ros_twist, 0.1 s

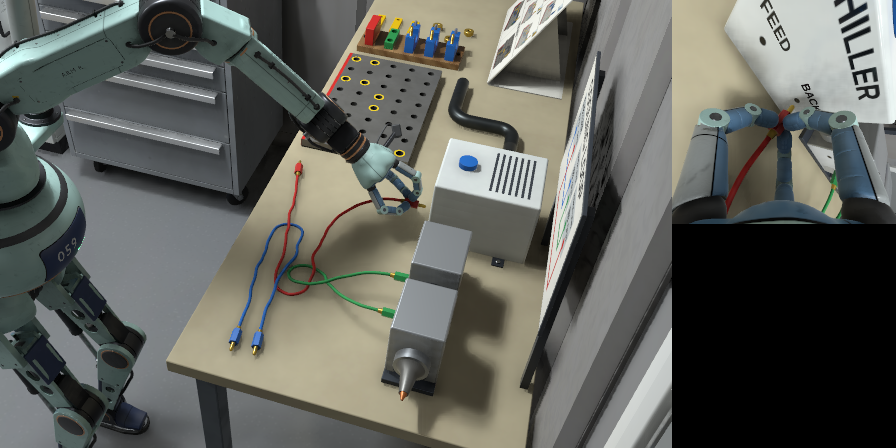R 712 263 62, 78 1 -63, 32 -87 38, 11, tips 0 -16 132, 6 4 132, -15 9 132. Base. Camera 839 -858 1053, -18 70 -69, 96 28 4

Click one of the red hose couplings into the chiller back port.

twist: {linear: {x: 0.038, y: 0.001, z: 0.000}, angular: {x: 0.00, y: 0.00, z: 0.00}}
gripper: {position: 0.000}
thumb: {thumb_x: 0.000, thumb_y: 0.000, thumb_z: 0.000}
index: {index_x: 0.000, index_y: 0.000, index_z: 0.000}
middle: {middle_x: 0.000, middle_y: 0.000, middle_z: 0.000}
cmd_vel: {linear: {x: 0.000, y: 0.000}, angular: {z: 0.00}}
